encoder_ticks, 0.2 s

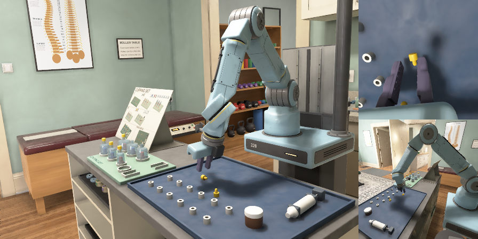R joints -15 45 2 104 -44 49 -61, 551 79 56, 0 -34 -94, -100 0 0, 24. Torso joints 520. Base. Camera 1108 763 373, -55 -81 -18, -82 57 -6
1876,2556,2069,3233,1542,2602,1358,24,520,0,0,2048

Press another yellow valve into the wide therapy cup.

1946,2537,2124,3253,1596,2547,1319,24,520,0,0,2048
